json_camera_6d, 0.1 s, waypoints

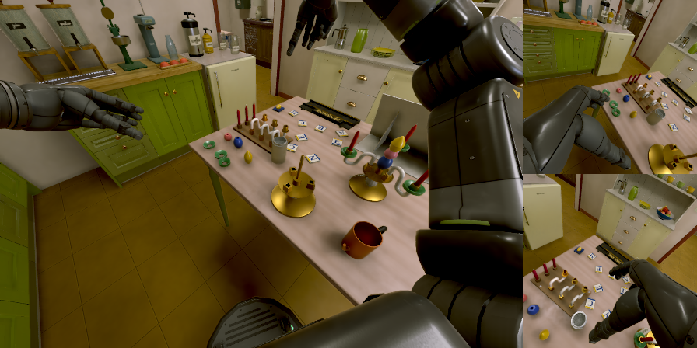R 106 -352 481, -25 55 80, 53 -61 59, 96, tips 15 -12 123, 23 104 125, 6 106 125, -10 40 66, -21 39 60. L -249 -104 346, 71 22 67, 46 58 -67, 96, tips 15 12 123, 21 -106 124, 4 -106 125, -13 -107 122, -28 -104 102. Base. Camera 539, 1 -69 -72
{"right": {"position": [0.106, -0.352, 0.481], "rotation": [-0.807, -0.574, 0.136, 0.532, -0.609, 0.588], "gripper": 0.096, "thumb": [0.015, -0.012, 0.123], "index": [0.023, 0.104, 0.125], "middle": [0.006, 0.106, 0.125], "ring": [-0.010, 0.040, 0.066], "little": [-0.021, 0.039, 0.060]}, "left": {"position": [-0.249, -0.104, 0.346], "rotation": [0.533, -0.788, -0.308, 0.462, 0.576, -0.674], "gripper": 0.096, "thumb": [0.015, 0.012, 0.123], "index": [0.021, -0.106, 0.124], "middle": [0.004, -0.106, 0.125], "ring": [-0.013, -0.107, 0.122], "little": [-0.028, -0.104, 0.102]}, "base": [0.000, 0.000, 0.000]}

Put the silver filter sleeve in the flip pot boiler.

{"right": {"position": [0.105, -0.315, 0.521], "rotation": [-0.806, -0.578, 0.132, 0.531, -0.606, 0.592], "gripper": 0.084, "thumb": [0.015, -0.002, 0.124], "index": [0.024, 0.095, 0.125], "middle": [0.006, 0.098, 0.125], "ring": [-0.010, 0.040, 0.066], "little": [-0.021, 0.039, 0.060]}, "left": {"position": [-0.249, -0.104, 0.346], "rotation": [0.532, -0.788, -0.309, 0.463, 0.576, -0.673], "gripper": 0.096, "thumb": [0.015, 0.012, 0.123], "index": [0.021, -0.106, 0.124], "middle": [0.004, -0.106, 0.125], "ring": [-0.013, -0.107, 0.122], "little": [-0.028, -0.104, 0.102]}, "base": [0.000, 0.000, 0.000]}
